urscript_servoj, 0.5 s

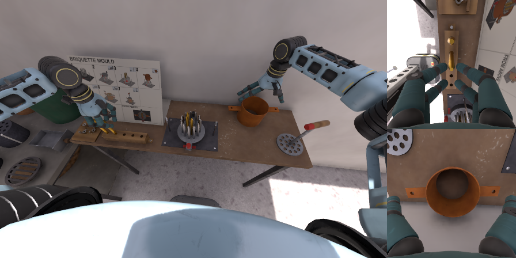R joints 92 35 -95 64 93 -86 -65, 594 -243 936, 1 0 -100, -7 100 0, 112, tips 19 -91 115, 19 94 113, -19 94 113, -19 -93 114. L joints 110 89 -112 118 89 -88 -151, 386 390 941, 0 0 -100, 100 0 0, 15, tips 19 16 131, 19 -15 130, -19 -14 131, -19 14 131. Torso joints 682. Base. Head 7 57. Camera 123 9 1368, 53 6 -84, 12 -99 0
servoj([1.5988, 0.6029, -1.6660, 1.1170, 1.6244, -1.5012, -1.1269]) # right
rq_move(0) # right
set_thumb([0.019, -0.091, 0.115]) # right
set_index([0.019, 0.094, 0.113]) # right
set_middle([-0.019, 0.094, 0.113]) # right
set_ring([-0.019, -0.093, 0.114]) # right
servoj([1.9258, 1.5564, -1.9541, 2.0538, 1.5610, -1.5403, -2.6416]) # left
rq_move(222) # left
set_thumb([0.019, 0.016, 0.131]) # left
set_index([0.019, -0.015, 0.130]) # left
set_middle([-0.019, -0.014, 0.131]) # left
set_ring([-0.019, 0.014, 0.131]) # left
set_torso([0.682])
set_base([0.000, 0.000, 0.0000])
set_head([0.1191, 1.0018])

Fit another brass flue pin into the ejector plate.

set_thumb([0.019, -0.094, 0.112]) # right
set_ring([-0.019, -0.094, 0.113]) # right
rq_move(241) # left
set_thumb([0.019, 0.012, 0.130]) # left
set_index([0.019, -0.014, 0.131]) # left
set_middle([-0.019, -0.006, 0.131]) # left
set_ring([-0.019, 0.006, 0.131]) # left
set_base([0.000, 0.000, -0.0002])
